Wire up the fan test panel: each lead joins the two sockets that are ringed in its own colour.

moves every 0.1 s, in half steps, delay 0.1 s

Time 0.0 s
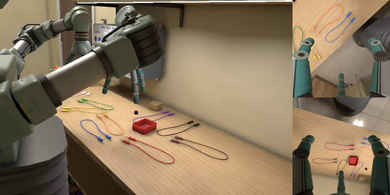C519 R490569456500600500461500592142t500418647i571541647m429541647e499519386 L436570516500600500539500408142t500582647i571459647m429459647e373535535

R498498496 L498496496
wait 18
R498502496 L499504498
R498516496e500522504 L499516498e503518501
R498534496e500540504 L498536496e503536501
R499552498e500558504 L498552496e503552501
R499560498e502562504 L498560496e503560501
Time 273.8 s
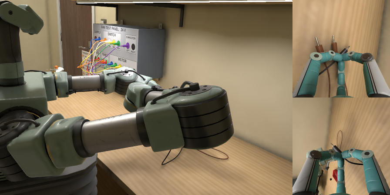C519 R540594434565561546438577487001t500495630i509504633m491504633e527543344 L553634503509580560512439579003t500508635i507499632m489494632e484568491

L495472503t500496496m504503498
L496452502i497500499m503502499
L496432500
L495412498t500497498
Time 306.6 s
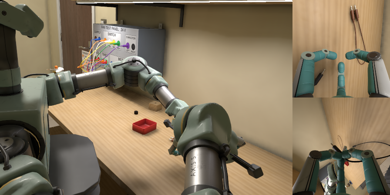C519 R553583382542560568416554504000t500494631i509503634m491504633e509564277 L547625457518580557524440576024t500520633i518490632m483490633e493554473

R487496555500496500500 L477498554 B500487492
R488496548500496500500 L479498548500496500500 B499488492
R489496541502496499500 L480496541500496500500 B499489493
R492496533 L483496533 B499491494
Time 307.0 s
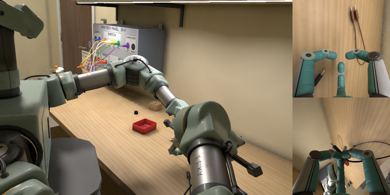C519 R553583383542560568416554504000t500494631i509503634m492504633e514563276 L547626457518580557524440576024t500520633i518490632m483490633e494553474

R493498526500498500500 L486496527 B500494496
R495498521e512494514 L492498520 B500496497
R496498515e508494512 L494500514
Re503494505
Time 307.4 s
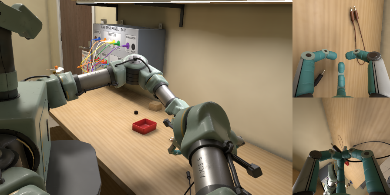C519 R553583383542560568416554504000t500494631i509503634m492504633e516563276 L547625458518580558524440576024t500520633i518490632m483490633e494552474

hold
hold
hold
hold
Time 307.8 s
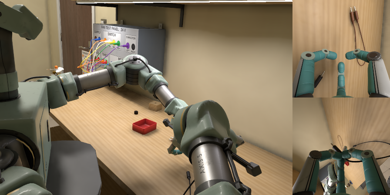C519 R553583384542560568416554504000t500494631i509503634m492504633e516562276 L547626458518580557524440576024t500520633i518490632m483490633e493552474

hold
hold
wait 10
R510512502 L496490484
R523528502 L493482463
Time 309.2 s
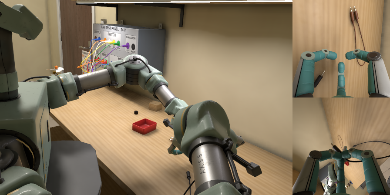C519 R553583383542560568416554504000t500494631i509503634m492504633e516562276 L547626458518580558524440576024t500520633i518490632m483490633e493552474

R541552502 L491470433
R556568501 L490462411
R568586502 L488456390
R577596502 L485456380
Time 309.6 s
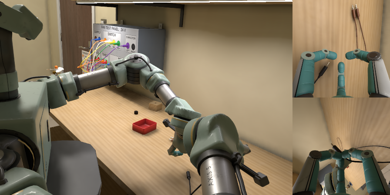C519 R559590384542560568416554504000t500494631i509503634m492504633e517566276 L546622449518580557524440576024t500520633i518490632m483490633e495550468

R581600502e516552523 L486470373
R579598501e517548525 L488488381
R568586502e515542526 L494522420
R555570502e515536526 L500546469
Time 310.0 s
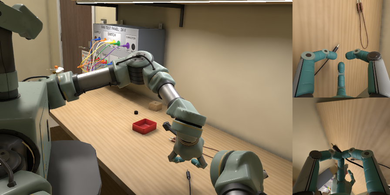C519 R573607384542560568416554504000t500494631i509503634m492504633e520575280 L544616428518580558524440576024t500520633i518490632m483490633e499546452

R541546502 L504550504
R526532503 L504542516
R514516502 L499522512
R504504500 L498506505
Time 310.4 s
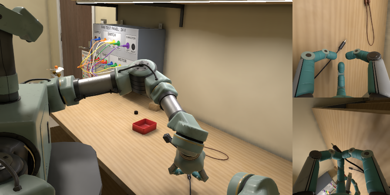C519 R582618384542560568416554504000t500494631i509503634m492504633e522580283 L545624425518580558524440576024t500520633i518490632m483490633e501552448

L496500502
hold
hold
hold
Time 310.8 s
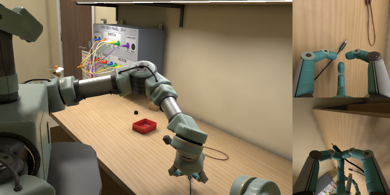C519 R582619384542560568416554504000t500494631i509503634m492504633e522580283 L545626425518580558524440576024t500520633i518490632m483490633e501553449

hold
hold
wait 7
L503510510499494498500
L506522521499488498500
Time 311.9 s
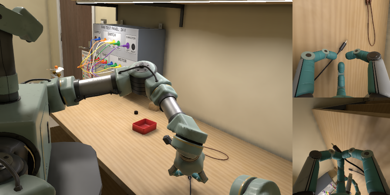C519 R583619384542560568416554504000t500494631i509503634m492504633e522580283 L545626425518580558524440576024t500520633i518490632m483490633e501553449

L511536530500480500500
L511538535500476500500
L508536530500480500500
L503528525500486500500
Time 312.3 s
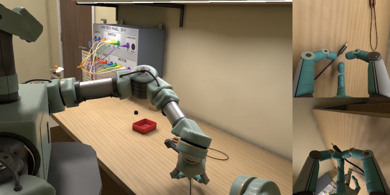C519 R583619384542560568416554504000t500494631i509503634m492504633e522580283 L546631429512580559516440578024t500520633i518490632m483490633e502558449

L501522520
L501514515t500496500i497502500m504502500
L500508509t500495500i496502500m504503500
L497504504t500495500i496502500m504503500
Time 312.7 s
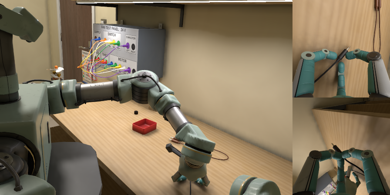C519 R583619384542560568416554504000t500494631i509503634m492504633e522580283 L547635433508580560512440579023t500519633i517490632m484490633e503562450

Lt500496500i496502500m504502500
Lt500496500i496502500m505502500
R496498502 Lt500496500i496502500m505502500
Lt500498500i498500500m502501500
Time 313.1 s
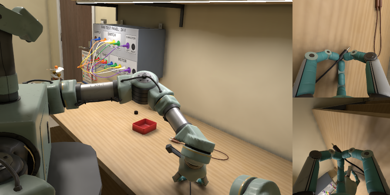C519 R582619384542560568416554504000t500494631i509503634m492504633e522580283 L547636433509580559512440579011t500513633i513493632m488494633e503562451

Lt500497498i495502497m505502496
Lt500498498i495502496
L497494504
L496486502
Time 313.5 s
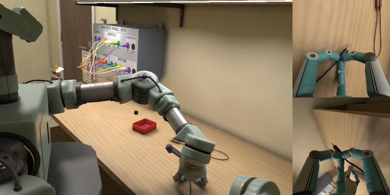C519 R582619384542560568416554504000t500494631i509503634m492504633e522580283 L547636433509580560512440579007t500511631i511494632m490495632e503562451

L498476501
L497466499t500498500i495502497m505502497
L498450501i495503497m505502497
L496432502t500497499i494503497m506503496
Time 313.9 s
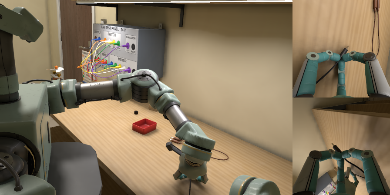C519 R582619384542560568416554504000t500494631i509503634m491504633e522580283 L547633433509580560512440579006t500510631i510494631m491495631e502560451

L497406504i494503496m507503495
L496384506499502498500t500497498i493503495m508503495
L495374512497514495500t500496498i492503495m509504495
R496494502 L494376519497526490500t500495497i491504494m510504494
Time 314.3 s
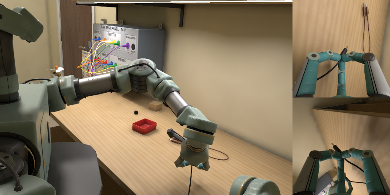C519 R582619384542560568416554504000t500494631i509503634m491504633e522580283 L547620434509580559512440579003t500508630i510496631m491496631e500550451

R496482502 L491390527496536487500i490504494m510505493
R497464504 L491402531495542485500t500495497i489505492m511505492
R497442504e505466506 L491416536494544483500t500495497i488505492m512506491
R496424504 L493426539494544483500t500494497i487506491
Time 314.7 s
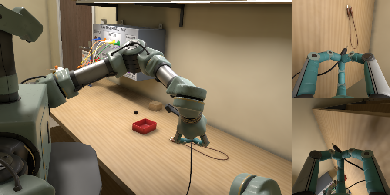C519 R582617384542560568416554504000t500494631i509503634m491504633e522579283 L547601437525580554522441577002t500507630i510496632m492496632e493536461

R489406514500504500500 L494434543494544483500t500494496i487506490m514507489
R480396528500508500500 L493442544495544485500
R469394551500514500500 L494444546495546485500
R459402570500518500500 L494444546494546483500
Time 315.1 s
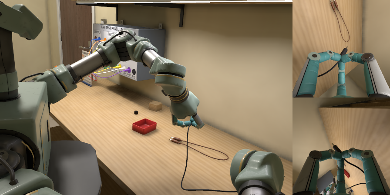C519 R581603386543560568416554506000t500494631i509503634m491504633e523572284 L547589443545579542536441572002t500507630i510496632m491496632e483530477

R450420587498524501500 L496442542494546483500
R443438597498526501500 L500440536494544483500
R438454604500528500500e535446607 L503438525494544483500
R437464607501530502500e532444623 L506436517494544483500
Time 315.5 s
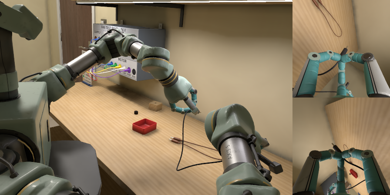C519 R574589399551561561417554516000t500494631i509503633m491504633e527562295 L547580450562575525548439563002t500507630i510496632m491496632e471532493

R436470610501530502500e525442637 L510432506494546483500
R435474608501528502500 L513430498494546483500
R440476599500522500500 L517428489494546483500
R447480587500518500500 L522426480494544483500
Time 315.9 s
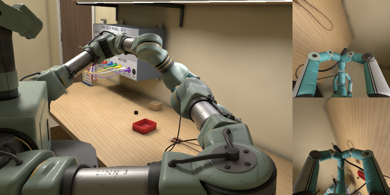C519 R564584417560561552420553530000t500494631i509503633m491504633e532553316 L549569451573569505558436551002t500507630i510496632m491496632e462535503

R459482567 L525424470495542485500
R470488548500508500500 L527424464495538485500
R483490524 L524434463496530488500
L520448468497520490500
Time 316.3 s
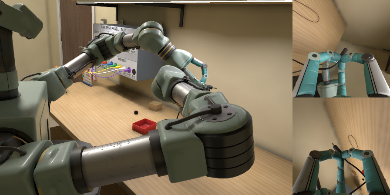C519 R557581430564561547423553536000t500494631i509503633m491504633e532547333 L553556447577562484563432538002t500507630i510496632m491496632e461538505

L510466479498512496500
hold
R497498499 L500492496499502498500
hold
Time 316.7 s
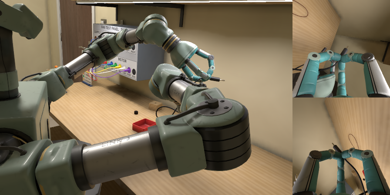C519 R556581431565561546424553537000t500494631i509503633m491504633e531546335 L556550443577559475564430532002t500507630i510496632m491496632e463537503

hold
hold
hold
L498498496
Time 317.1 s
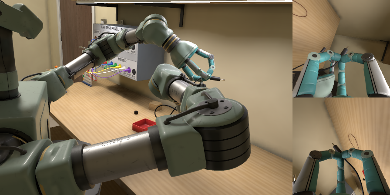C519 R556581432564561546424553537000t500494631i509503633m491504633e532546335 L556549443578558475563430533002t500506629i510496632m491496632e463538504

R499496494 L497500495
R501498493 L498500492
hold
hold
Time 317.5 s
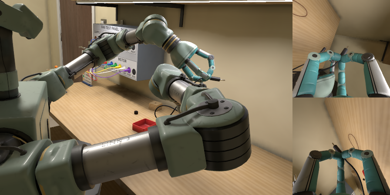C519 R556581431564561546424553537000t500494631i509503633m491504633e532546335 L556550443578558475563430533002t500506629i510496632m491496632e463538504

hold
R496496497
hold
hold
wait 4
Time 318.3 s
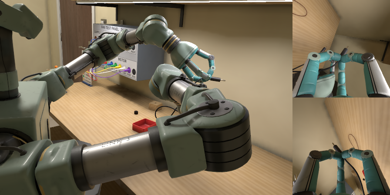C519 R556581431564561546424553537000t500494631i509503633m491504633e532546335 L556550442578558475563430533001t500506629i510496632m491496632e463538503

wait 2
L496496497501500502500 B500502502
B500508510
L497496499 B501518522
B501530536
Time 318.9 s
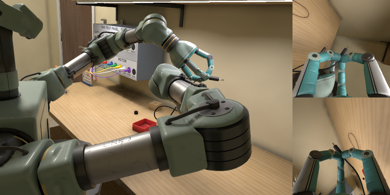C519 R555581434564561548423553536000t500494631i509503633m491503633e532546337 L555550445577559477563430533001t500506629i510496632m491496632e462537505

B501541549
B501550560
L492498506499500498500 B501557568
L495496498 B500562574
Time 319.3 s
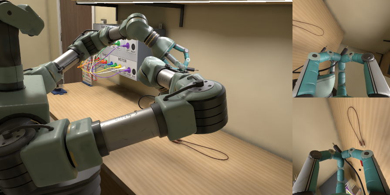C519 R541581471556561556418553524000t500494631i509503633m491503633e532546367 L539550483580559488558430543001t500506629i510496632m491496632e440538524

B500565579
B499566581
B499565579
B499562575
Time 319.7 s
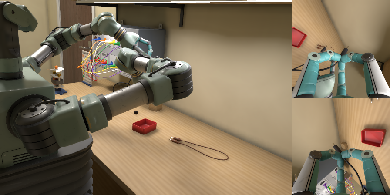C519 R508581521542561567415553505000t500494631i509503633m491503633e524546417 L504550532581559507546430554001t500506629i510496632m491496632e400537550

B500557569
Lt500494497i487506490 B501550561
B501541551
B501531539
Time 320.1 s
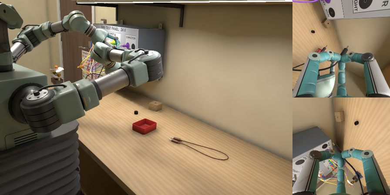C519 R472581558529561574416553489000t500494631i509503633m491503633e507546459 L466550567578558522535430562001t500506630i510496632m491496633e359537566

Li486506489 B501520525
B500510511
hold
hold
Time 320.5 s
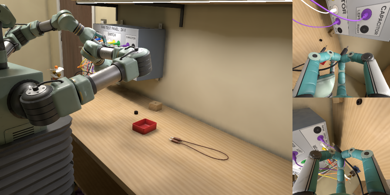C519 R459581568524561575417553483000t500494631i509503633m491503633e498546475 L452550577577558527531430564001t500506630i509496633m491496633e342537569

hold
hold
hold
hold
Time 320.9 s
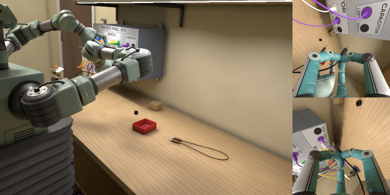C519 R460581567524561576417553484000t500494631i509503633m491503633e498546475 L453550576577558527531430564001t500506630i509496633m491496633e342537569

hold
hold
hold
hold
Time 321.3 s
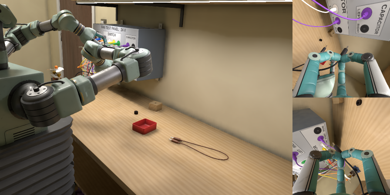C519 R460581567524561576417553484000t500494631i509503633m491503633e497546475 L453550576577558527531430564001t500506630i509496633m491496633e342538569

hold
hold
hold
hold
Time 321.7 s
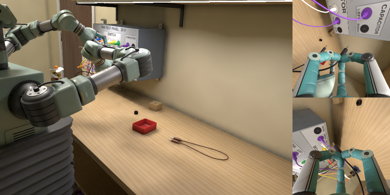C519 R460581567524561576417553484000t500494631i509503633m491503633e498546475 L453550576577558527531430564001t500506630i509496633m491496633e342537569

hold
R501500515502502499500 L512494507501498497500
R506504535504504496500 L526490521504498496500
R516508559509508491500 L545490538506496490500
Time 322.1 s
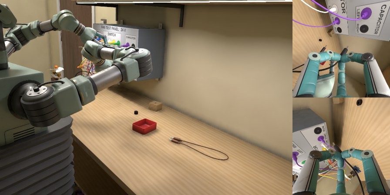C519 R460581568524561576417553484000t500494631i509503633m491503633e497546476 L454549577577558527530430564001t500506630i509496633m491496633e342537569

R529508573511512486500e466508539 L560490549509494487500
R545506578513514485500e462494537 L570494555511494486500
R560502575511512486500e467486528 L572492556510494488500
R561498561509508491500e481494516 L564494549
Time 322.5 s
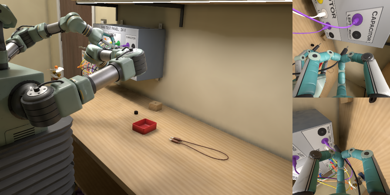C519 R465583581534554577420560493000t500494631i509503633m491503633e492547482 L464548586580551532524425561001t500506630i509496633m491496633e349540570

R553496545504504496500e490506512 L554494538
R541494529e497514508 L539498525
R529496517 L526498516
R515496508 L513496509
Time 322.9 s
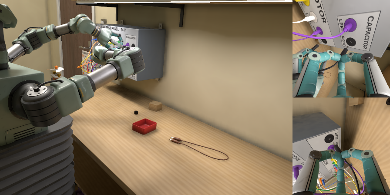C519 R474582589537551577422562496000t500494631i509503633m491503633e490546484 L473548593580549534522423560001t500506630i509496633m491496633e358541569

hold
R502498499
hold
hold
hold
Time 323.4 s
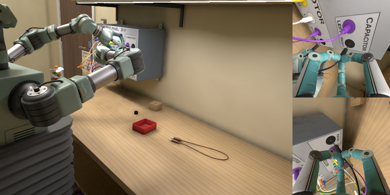C519 R476582590537551577422562496000t500494631i509503633m491503633e490547484 L474548594580549534521423560001t500506630i509496633m491496633e360541569

hold
hold
hold
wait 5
R504496498504502496500 L504498500502498499500
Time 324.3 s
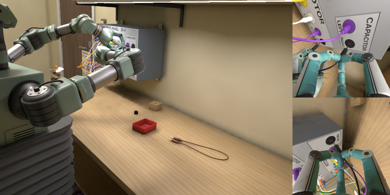C519 R476583590537551577422562496000t500494631i509503633m491503633e490547484 L474548594580549534521423560001t500506630i509496633m491496633e360541569

R506496499508504489500e492496506 L509496505
R510498502508504489500 L512498505
R508496503e489488505 L512496507
R507498505 L513498505
